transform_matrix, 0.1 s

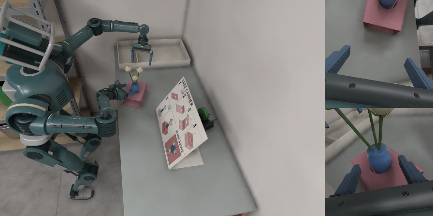R 445 151 114, 68 65 -34, 69 -73 -1, 76. L 527 354 166, -11 -39 -91, -96 28 0, 110. Base. Camera 498 -807 1018, 11 65 -75, 99 -10 6
right matrix: 0.254 0.685 0.683 0.445 0.228 -0.728 0.646 0.151 0.940 -0.008 -0.341 0.114; gripper: 0.076
left matrix: -0.253 -0.961 -0.108 0.527 -0.877 0.275 -0.394 0.354 0.409 -0.005 -0.913 0.166; gripper: 0.110
base: 0.000 0.000 0.000

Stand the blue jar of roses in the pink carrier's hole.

right matrix: 0.252 0.685 0.684 0.414 0.228 -0.728 0.646 0.122 0.941 -0.007 -0.340 0.137
left matrix: -0.253 -0.961 -0.108 0.527 -0.877 0.275 -0.394 0.354 0.408 -0.005 -0.913 0.166
